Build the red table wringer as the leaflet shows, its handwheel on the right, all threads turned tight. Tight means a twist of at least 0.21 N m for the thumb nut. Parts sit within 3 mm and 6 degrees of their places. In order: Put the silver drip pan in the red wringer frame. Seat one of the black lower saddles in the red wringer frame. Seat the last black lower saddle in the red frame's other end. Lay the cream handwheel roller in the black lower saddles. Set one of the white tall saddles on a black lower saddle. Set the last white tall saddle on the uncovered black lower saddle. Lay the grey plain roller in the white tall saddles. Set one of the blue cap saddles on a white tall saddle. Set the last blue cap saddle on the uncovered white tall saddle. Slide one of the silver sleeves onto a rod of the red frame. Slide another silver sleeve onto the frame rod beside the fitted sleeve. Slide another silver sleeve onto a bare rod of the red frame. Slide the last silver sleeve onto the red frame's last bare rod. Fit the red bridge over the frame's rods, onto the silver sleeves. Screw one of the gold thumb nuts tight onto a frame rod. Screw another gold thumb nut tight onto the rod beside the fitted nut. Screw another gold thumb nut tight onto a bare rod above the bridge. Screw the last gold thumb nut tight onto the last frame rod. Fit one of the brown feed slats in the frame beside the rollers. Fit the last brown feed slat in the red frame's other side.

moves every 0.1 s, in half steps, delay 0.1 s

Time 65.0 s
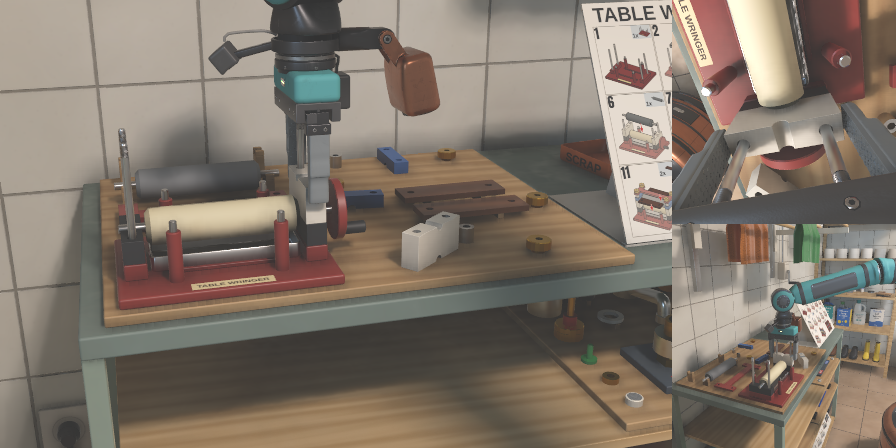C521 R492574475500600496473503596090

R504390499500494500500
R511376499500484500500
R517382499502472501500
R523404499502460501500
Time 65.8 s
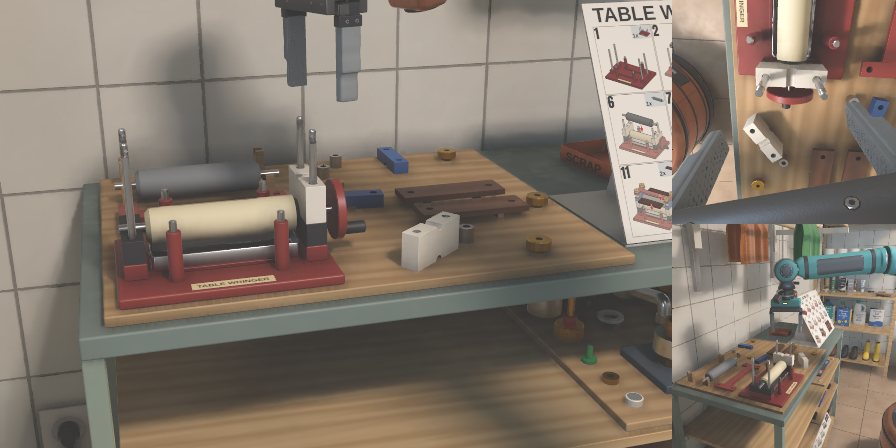C521 R497548475501600497443503582098

R531494497502450501500
R531500497502450501500
R532504498501450501500
R531508498500450500500
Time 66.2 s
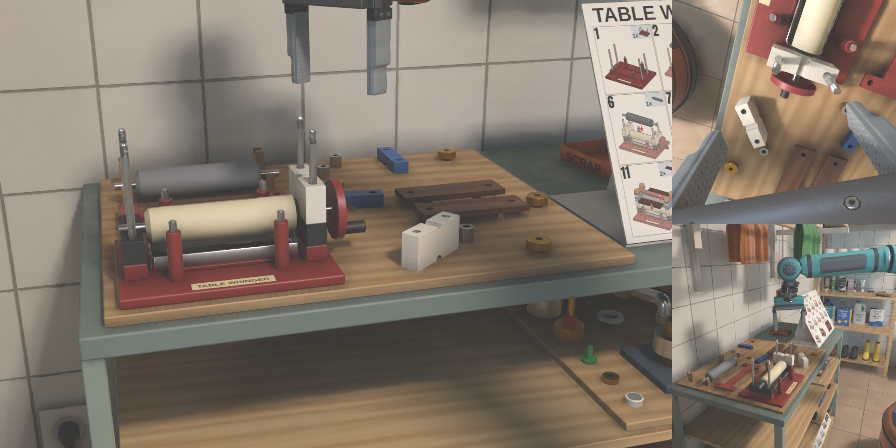C521 R501548474501600498422502563098

R530512499500450500500
R529514499500450500500
R528516497501450502500
R530518496501450502500
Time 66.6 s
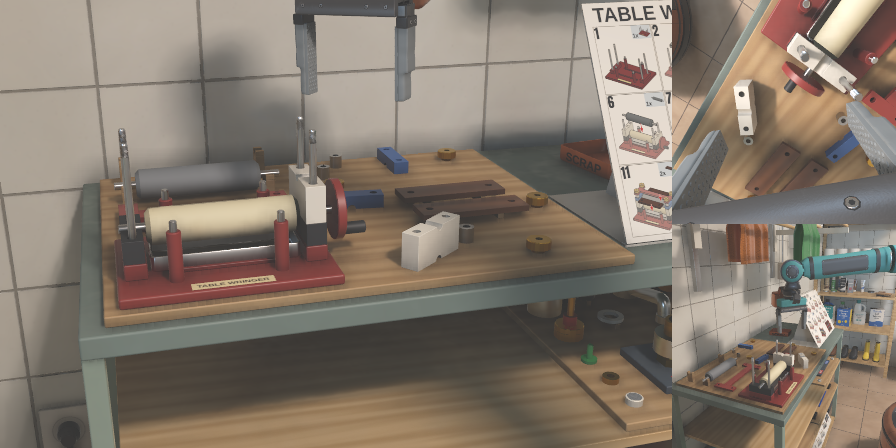C521 R506550475502600498408502538098

R531520496501450502500
R529524499501450502500
R529526499500450502500
R530528499500450500500
